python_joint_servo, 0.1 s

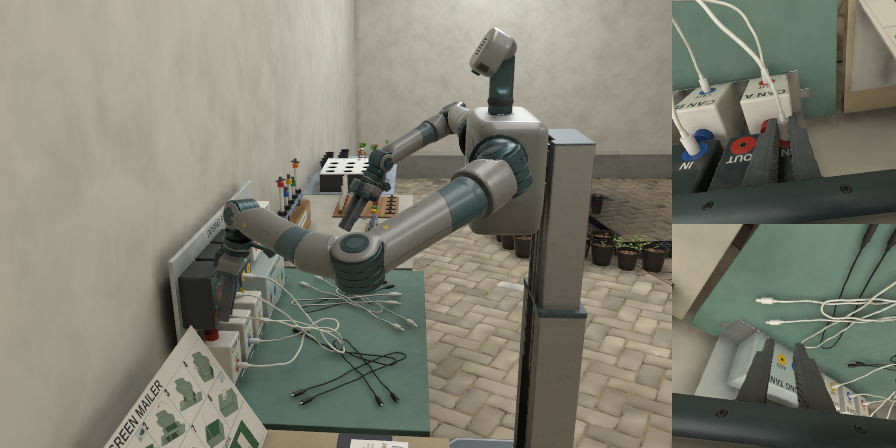R joints 68 88 -92 126 70 -36 8, 495 -399 196, 47 34 -81, -58 81 0, 25. L joints 67 43 -64 88 64 -88 39, 719 317 211, 23 0 -97, 1 100 0, 13. Torso joints 826. Base. Camera 290 1671 887, 11 -94 -31, -99 -10 -3
right.servo_j([1.194, 1.539, -1.612, 2.202, 1.219, -0.628, 0.137])
right.gripper.move(0.025)
left.servo_j([1.167, 0.750, -1.124, 1.532, 1.125, -1.531, 0.673])
left.gripper.move(0.013)
torso.move(0.826)
base.move(0.000, 0.000, 0.000)

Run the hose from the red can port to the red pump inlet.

right.servo_j([1.195, 1.528, -1.611, 2.190, 1.226, -0.632, 0.132])
left.servo_j([1.176, 0.716, -1.125, 1.457, 1.097, -1.492, 0.636])
left.gripper.move(0.000)
